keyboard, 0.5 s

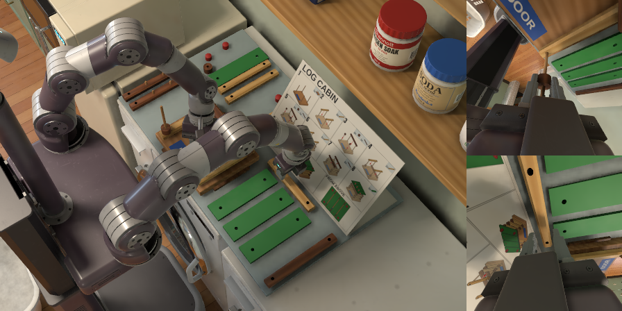R 110 1615 903, -10 98 15, -82 0 -57, 35. L -137 1532 903, -8 91 -41, 98 1 -18, 27. Base. Camera 1694, -2 86 51, 100 3 0

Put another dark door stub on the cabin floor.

L> f62 s1 x27
